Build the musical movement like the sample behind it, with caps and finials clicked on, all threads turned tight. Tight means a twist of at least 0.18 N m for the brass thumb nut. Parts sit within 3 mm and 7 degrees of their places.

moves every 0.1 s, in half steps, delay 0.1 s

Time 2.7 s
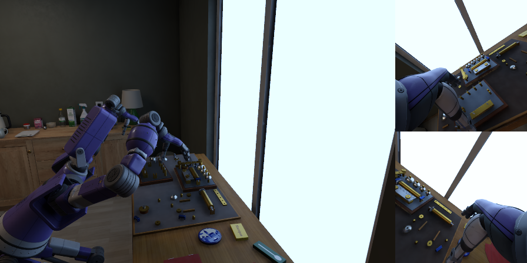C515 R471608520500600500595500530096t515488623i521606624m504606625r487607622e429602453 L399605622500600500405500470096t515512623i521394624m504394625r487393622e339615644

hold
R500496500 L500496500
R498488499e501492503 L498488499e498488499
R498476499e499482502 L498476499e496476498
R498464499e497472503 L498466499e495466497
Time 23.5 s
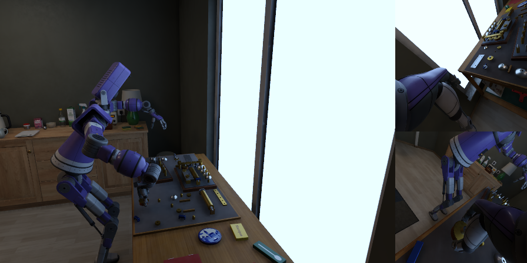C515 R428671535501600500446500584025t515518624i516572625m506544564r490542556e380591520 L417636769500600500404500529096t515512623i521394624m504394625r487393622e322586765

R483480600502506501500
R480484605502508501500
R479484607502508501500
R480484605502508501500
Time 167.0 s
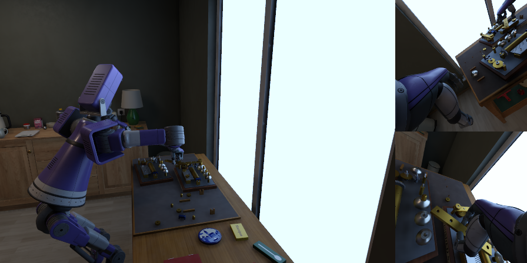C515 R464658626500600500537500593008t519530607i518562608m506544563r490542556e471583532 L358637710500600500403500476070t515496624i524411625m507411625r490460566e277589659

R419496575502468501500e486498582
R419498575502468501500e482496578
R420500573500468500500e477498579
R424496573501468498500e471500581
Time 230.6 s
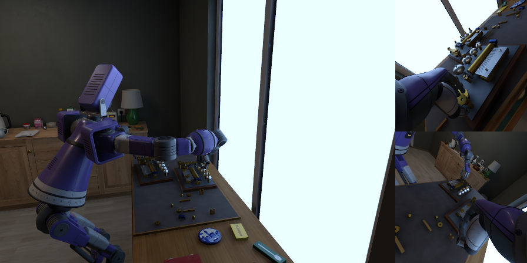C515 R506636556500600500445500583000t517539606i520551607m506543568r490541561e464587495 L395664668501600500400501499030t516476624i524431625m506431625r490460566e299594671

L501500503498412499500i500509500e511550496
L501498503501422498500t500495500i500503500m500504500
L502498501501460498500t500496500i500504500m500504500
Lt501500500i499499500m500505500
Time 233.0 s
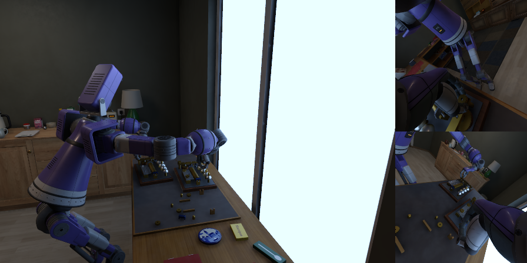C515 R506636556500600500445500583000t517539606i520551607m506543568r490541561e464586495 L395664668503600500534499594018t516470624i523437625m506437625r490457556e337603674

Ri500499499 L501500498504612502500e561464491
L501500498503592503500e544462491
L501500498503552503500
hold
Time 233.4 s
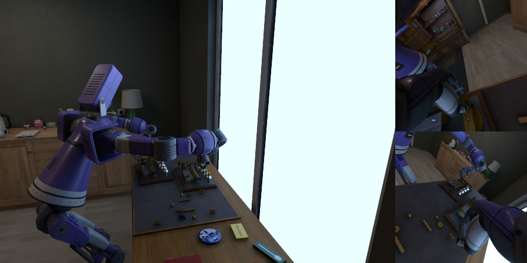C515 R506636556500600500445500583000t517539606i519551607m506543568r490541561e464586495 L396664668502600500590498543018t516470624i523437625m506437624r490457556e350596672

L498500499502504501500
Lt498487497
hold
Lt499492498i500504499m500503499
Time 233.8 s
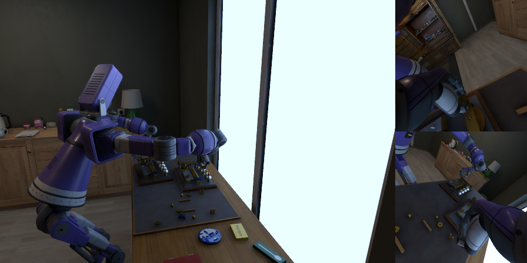C515 R506636556500600500445500583000t517540606i519551607m506543568r490541561e464586495 L396664668502600500593498535018t515470624i523437625m506437624r490457556e351595672

Lt501499499i500501500m500501500
L501500498500498500500t501501500i500499500m500499500
L500500500500496500500t501501500i500498500m500498500
L500500500500492500500t500501500i500497500m500497500
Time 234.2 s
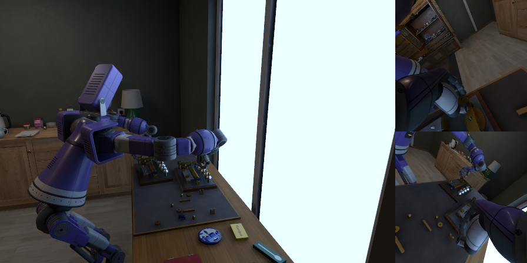C515 R506636556500600500445500583000t517540606i519551607m506543568r490541561e464586495 L395664668502600500593498536020t515471624i524436625m506436625r490457556e351595672

Ri500498499 L500500500500486500500t500502500i500497500m500497500
L500500500500466500500t500503500i500497500
L498500499500430500500i500497500r500501502e472504507
L497500501498402499500m500499500r500501505
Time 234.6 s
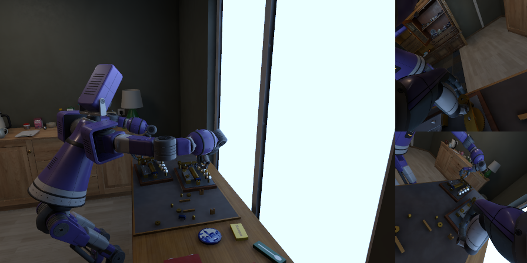C515 R506636556500600500445500583000t517540606i519551607m506543568r490541561e464586495 L396664668502600501587498549026t515473624i524433625m506433625r490457556e349596672

L499500502498392499500t500501500r500501505e439506514
L499500502498390499500m500499501r500501506
L500500500496390498500r500501505
L500500500497390497500m500499500r500501504e406500507
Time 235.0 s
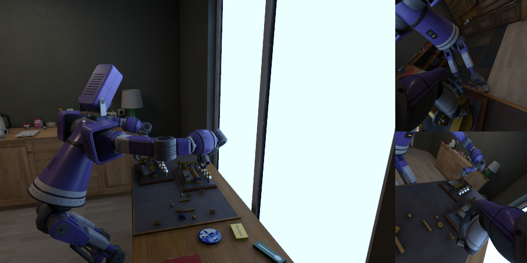C515 R506636556500600500445500583000t517540606i519551607m506543568r490541561e464587495 L395664668501600501528498596029t515475624i524431625m506432625r490459561e337598675

L500500500499392497500
L500498500498390499500r500500501
L498500499496392498500r500500501e406484490
L498500499499396497500
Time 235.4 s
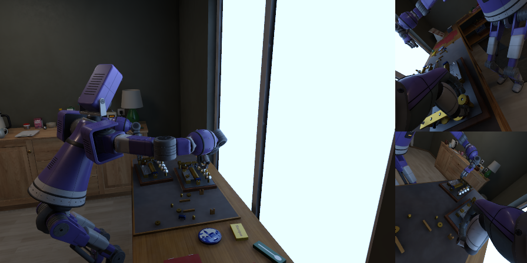C515 R506636556500600500445500583000t517540606i519551607m506543568r490541561e464586495 L395664668500600501448499586029t515475624i524431625m506431625r490460565e317597675

L500498500499412497500
L501498498499424497500
L501500498499430497500
L499500497499432497500
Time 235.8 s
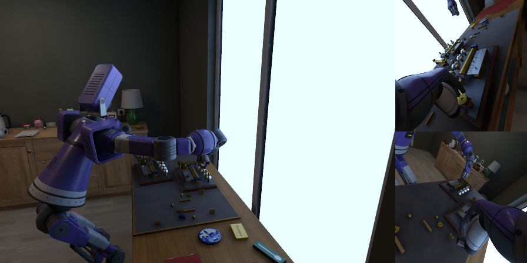C515 R506636556500600500445500583000t517540606i519551607m506543568r490541561e464586495 L395664668501600501406500533029t515475624i524431625m506431625r490460566e303594672

L499500497498432499500e482518492
L501500498498430499500t500497500i500503500m500502500e488532492
L500500500498420499500t500495500i500505500m500504500e501544494
L501498503499410497500t500495500i500505500m500504500e517550497
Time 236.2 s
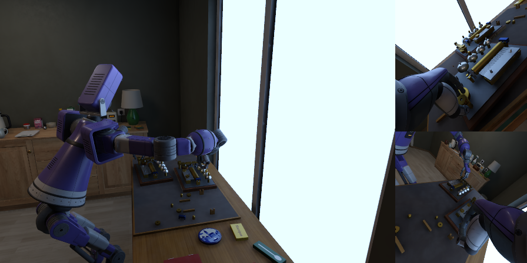C515 R506636556500600500445500583000t517540606i519551607m506543568r490541561e464586495 L395664668501600500402501483028t515475624i524431625m506431625r490460566e299597671

L503498503501432498500t500495500i500505500m500504500
L503498503501472498500t500499500i500504500m500505500
L502500501500496500500i500501499m500502500
L500502500500504500500t501492498i499502499m500501499r500500499
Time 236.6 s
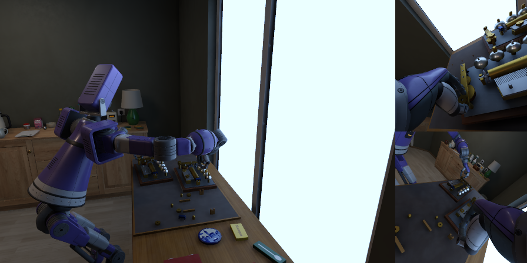C515 R506636556500600500445500583000t517540606i519551607m506543568r490541561e464586495 L395664668502600500420502441021t515472625i524437626m506436625r490460566e301604670

L500502500500510500500t501486496i499504498m500502498r500500497
L500500500500518500500t502483495i499506499m500504498
L500500500501540503500m500505498r500500497
L500502500501564503500r500500497
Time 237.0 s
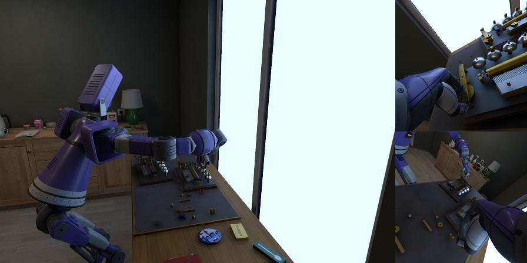C515 R506636556500600500445500583000t517540606i519551607m506543568r490541561e464586495 L395664668502600500415502447018t515470624i524437625m506436624r490459564e300603670

L500502500500576500500t501486496i499507498
L500500500500578500500r500500497
L502500501502576501500t500486496r500499497
L502500501502578501500
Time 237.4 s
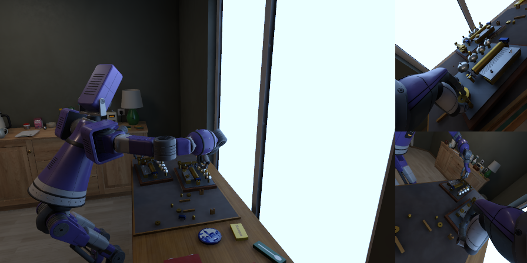C515 R506636556500600500445500583000t517540606i519551607m506543568r490541561e464586495 L395664668501600500400501497018t516470624i524437625m506436624r490459560e298600670

L502500501500580500500r500499497
L502500501501588498500e549508514
L500500500503594499500
L501500498502604501500t499486496r500499499
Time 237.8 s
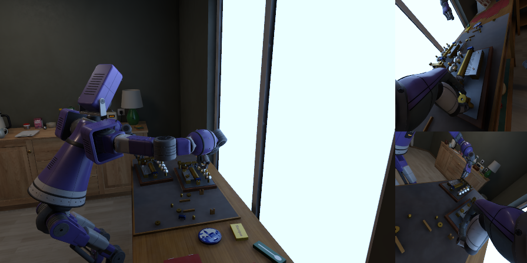C515 R506636556500600500445500583000t517540606i519551607m506543568r490541561e464586495 L395664668502600500416501554018t516470624i524437625m506437624r490458557e305601672

L501500498501608503500
L501500498503614503500e607508507
L501500498504614502500
L501500498504612502500e600488498
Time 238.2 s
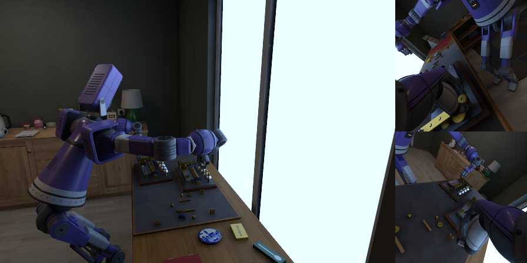C515 R506636556500600500445500583000t517540606i519551607m506543568r490541561e464586495 L395664668502600500479500598018t516470624i524437625m506437624r490457556e324604674

L501500498503612503500
L501500498503610503500
L501500498505614503500e571478489
L501500498505612503500e557454491
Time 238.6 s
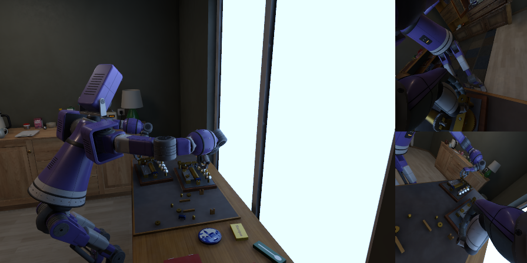C515 R506636556500600500445500583000t517540606i519551607m506543568r490541561e464586495 L395664668503600499558499581018t516470624i524437625m506437624r490457556e342602673

L501500498503582503500t498487496m500504499e538460493
L500500500501540503500
L498500499502510501500
hold
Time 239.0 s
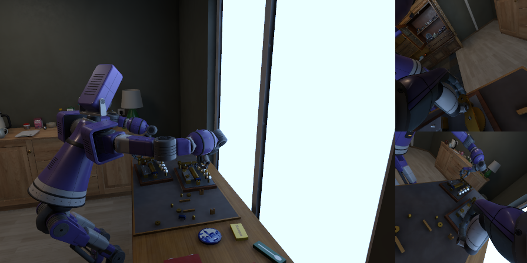C515 R506637556500600500445500583000t517540606i519551607m506543568r490541561e464587495 L396664668502600499593498536018t516469624i524437625m506437624r490457556e351595672

hold
Lt499494498i499503499m500502499
Lt500501500i500499500m500499500
Ri501497499 L500500500500498500500
L500500500500494500500t500501500i500498500m500498500
Ri500498499 L500500500500490500500t500502500i500498500m500497500
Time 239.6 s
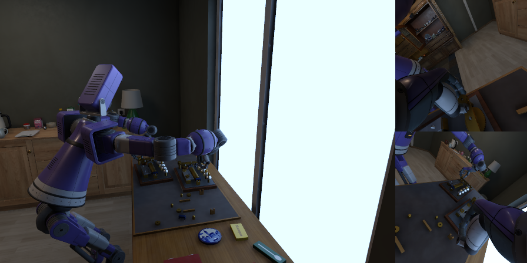C515 R506636556500600500445500583000t517540606i519551607m506543568r490541561e464587495 L395664668502600500593498536021t516472624i524436625m506436624r490457556e350595672

Ri500498499 L500500500500484500500t500503500i500496500m500496500
L500500500500456500500t500503500m500497500
L500500500500420500500i500497500r500501503e468506507
L497502501498396499500t499502500m500499501r500501505
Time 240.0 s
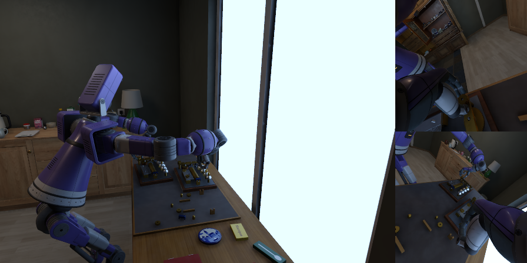C515 R506636556500600500445500583000t517539606i519551608m506543568r490541561e464587495 L396664668502600500586498552027t516474624i524432626m507432624r490457556e349596672

L499500502498392499500r500501505
L500500500498392499500r500501506e422504512
Ri500499499 L500500500496392498500r500501505
L498500499496390498500r500501504e401496505
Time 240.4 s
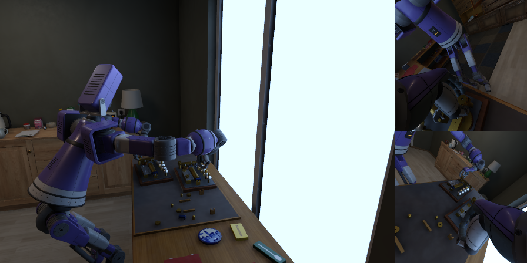C515 R506636556500600500445500583000t517539606i519551608m506543568r490541561e464587495 L396664668501600501523498597030t515476624i524431626m507431625r490459562e336598675

L498500499498392499500
L500498500499390497500
L500500500499390497500e402484488
L498500499499402497500
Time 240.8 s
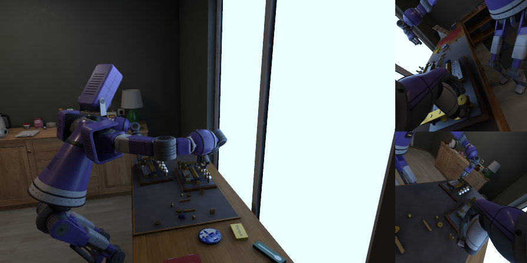C515 R506636556500600500445500583000t517539606i519551608m506543568r490541561e464586495 L396664668501600501443500582030t515476624i524431626m507431625r490460566e315597675

L498500499499418497500
L501500498499428497500
L501500498498430499500
L499498497498432499500
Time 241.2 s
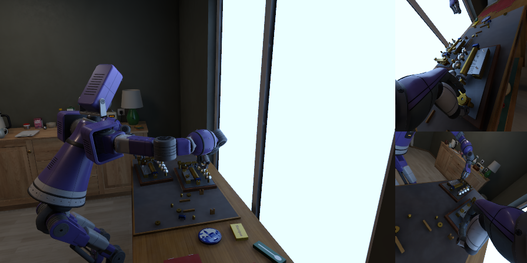C515 R506636556500600500445500583000t517539606i519551608m506543568r490541561e464587495 L395664668501600501404501530030t515476624i524431626m507431625r490460566e302594672

L499498497498430499500e482518492
L501500498498426499500t500495500i500505500m500505500e493538492
L502502501498416499500e503550495
L503500503499414497500t500495500i499506500m500505500
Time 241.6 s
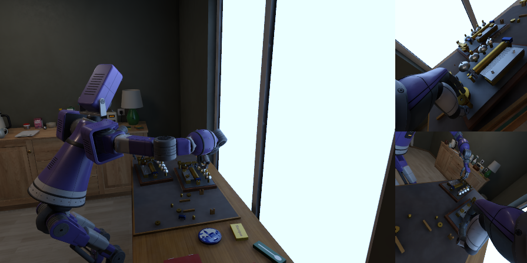C515 R506636556500600500445500583000t517539606i519551608m506543568r490541561e464587495 L395664668500600500402500478028t515475624i524432626m507432625r490460566e299598670

L503498503502444496500t500495500i499505500m500501500
Lt500499500i500501500m500501500
L500500500502500501500t501491497i500503498m500504498r500500499
L499500502499506502500t502483494i499507497m499508496r500500497
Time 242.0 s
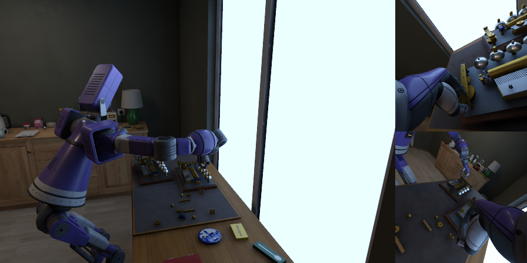C515 R506636556500600500445500583000t517539606i519551608m506543568r490541561e464586495 L396664668502600501420502441021t515472625i524437626m507435626r490460566e301604670

L500500500500512500500t502478493i498510497m499510496
L500498500500522500500r500500497
L500500500501546503500r500500497
L499500502502570501500m500510496
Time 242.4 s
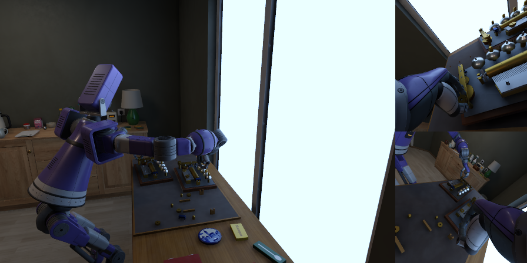C515 R506636556500600500445500583000t517539606i519551608m506543568r490541561e464586495 L395664668502600500414502449017t516470624i524438625m506437625r490460563e300603670

L499500502500578500500r500500497
L499500502500576500500t500481493r500499497
L501500503500576500500
Ri501498499 L501500503502578501500
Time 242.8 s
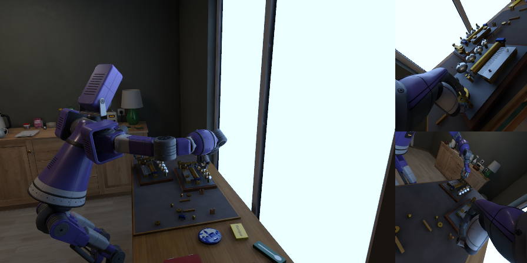C515 R506636556500600500445500583000t517539606i519551608m506543568r490541561e464586495 L395664668501600501400501501017t517469624i523438625m506437625r490459559e298599670

L501500503502582501500r500499498
L502500501500588500500
Ri500498499 L502500501500600500500t498481494m500509497
L502500501500606500500e588512514
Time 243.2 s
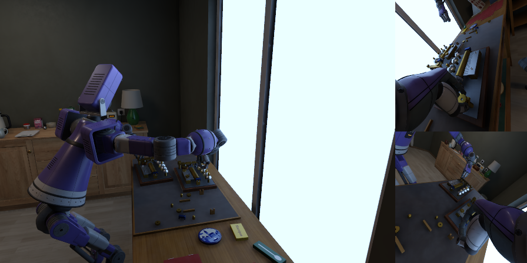C515 R506636556500600500445500583000t517539606i520551608m506543568r490541561e464586495 L395664668501600501419500559017t517470624i524437625m506437625r490458556e306601672

L501500498502610501500
L501500498504610502500
L501500498503612503500e606496500
L501500498503610503500
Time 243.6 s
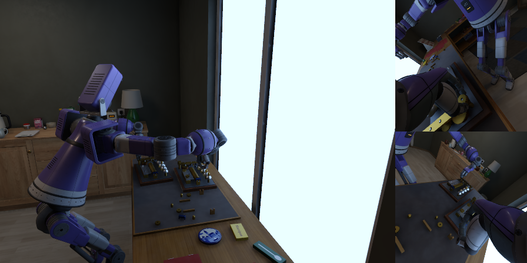C515 R506636556500600500445500583000t517539606i520551608m506543568r490541561e464586495 L395664668503600501486499599017t516470624i524437625m506437625r490458556e325604674

L501500498503612503500e588488490
L501500498503612503500
L501500498503610503500e564470490
L500500500504608502500e552454493
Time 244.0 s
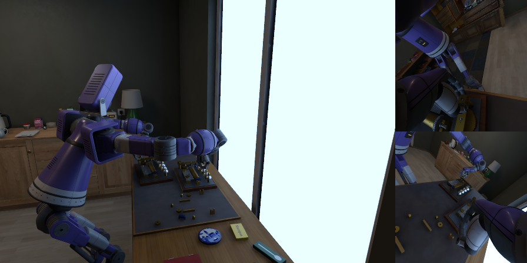C515 R506636556500600500445500583000t517539606i520551608m506543568r490541561e464586495 L396664668503600500563498578017t516470624i524437625m506438625r490458556e344602673

L500500500502568501500t498481493i499511496m500507497r500499500
L499500502501526503500
hold
hold
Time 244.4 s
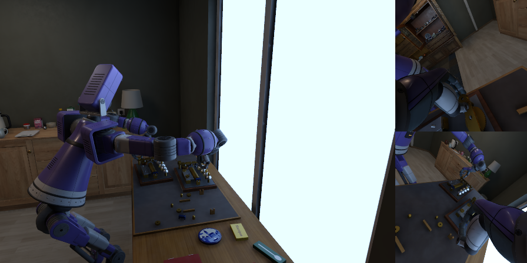C515 R506636555500600500445500583000t517539606i520551608m506543568r490541561e464586495 L396664668502600500593498536017t517469624i524437625m506438625r490457556e350596672

Lt496481493
Rt500498503i499501502
Rt500488512i496519515m500500501r500500501
Rt499467519i496541519m500500502r500499502
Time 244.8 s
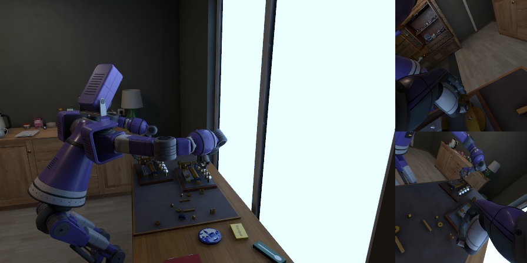C515 R506636556500600500445500583000t517538608i519552609m506543568r490541561e464586495 L396664668502600500594498535017t516469624i524437625m506438625r490457556e351596672

Rt497459514i497550511r500499504
Rt498462505i500534501m500500505r500499505
Rt500480500
Rt500489498i500505498
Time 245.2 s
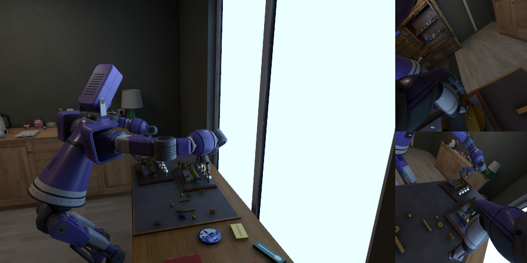C515 R506636556500600500445500583063t515495625i515602625m506543572r490540565e464587495 L396664668502600500593498535017t516469624i524437625m506438625r490457556e351596672

Ri500503499
hold
Ri500501500
hold
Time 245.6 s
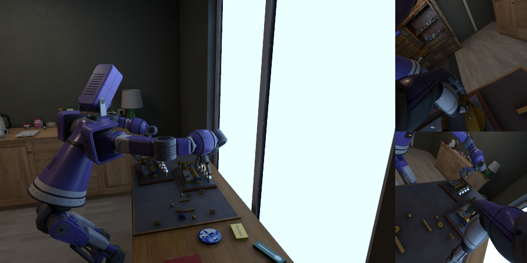C515 R506636556500600500445500583071t515488623i515606623m506543574r490540566e464586495 L396664668502600500593498535017t516469624i524437625m506438625r490457556e351596672

hold
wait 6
R494506493500496500500 Lt497487496i498508498m500504498
R490514484500490500500t500508502i500492502 Lt499496499i499502499m500501499
R481524469500484500500t500513502i500486502 Lt500501500i500499500m500499500
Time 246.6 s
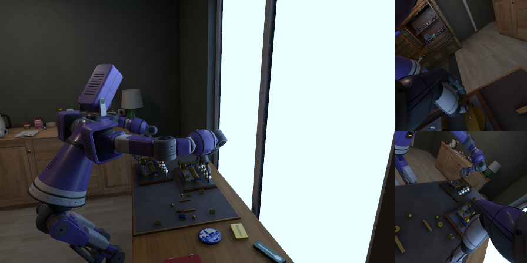C515 R506637555500600500444500583072t515488623i515606624m506543574r490540566e463587495 L396664668502600500593498535017t516469624i524437625m506438625r490457556e351596672

R472534456500478500500t500516501i500484501 Lt500501500i501499500m500499500
R462546443500472500500t500512500i500488500 Lt500502500i501498500m500498500
R459554437500468500500t500509500i500489500 L498498499t500502500i500498500m500498500
R457558432500464500500t500511500i500488500 L500488500t499506500i500494500m500493500r500501502
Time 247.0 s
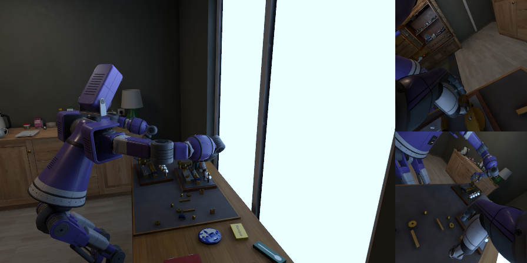C515 R500644546500600500431500573047t515504625i515589625m506543574r490540566e461589489 L395664668501600500594498535021t516472624i525435625m506436625r490457556e351596672

R455558431500464500500t500504500i500497500 L500478500500498500500t499498500i499503500m501502500r500503510e495480502
R453556430500464500500t500510499i500493499m500500498r500500498 L496466505500492500500t499495500i499505500m501504500e491468505
R453558430499464502500t500501500i500498500m500501500r500500499 L489460510500484500500t500495500i499505500m500504500e486462507
R456558433499466502500t500503500 L479460521500470500500t500495500i500505500m500505500e472470509
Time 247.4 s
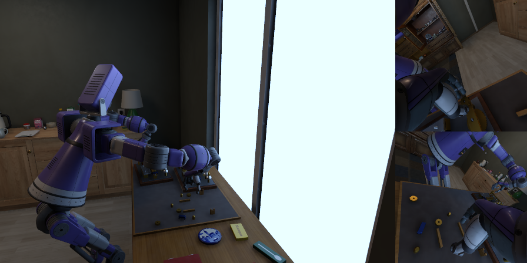C515 R490657531501600501414500552034t515512625i515580625m506543574r490540566e455591482 L395659669502600501593498538022t515472624i524435625m507435625r490460564e350592672

R461554440500468500500t500503500i500496500m500500501 L475464530500458500500t500496500i500505500m500505500e465484510
R466552449498474499500t501512498i501487498m500500498r500500498 L469472539498446499500i500505500e453494511
R476542462498480499500t500502500i500498500m500499500r500500501 L464480541497440501500t500496500i500506500m500505500e449496510
R486528478500488500500t500498500i500504500m500500501 L461482541499440502500t500496500i500506500m500505500e446498508
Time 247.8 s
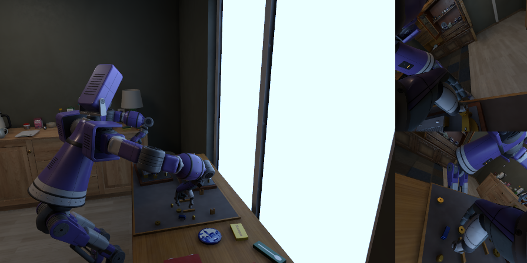C515 R481669518500600500405500530025t515519624i516573625m506544574r490540565e452591477 L390652675502600501577498564011t515467624i524441626m507441625r490460566e342588674

R492520488500494500500i499508501 L462482544500438500500t500496500i500506500m500505500e444496507
L462484544500438500500t500496500i500505500m500505500e443498504
R500502500 L462482544500438500500t500496500m500504500e448494503
L460482543500436500500t500496500m500503500
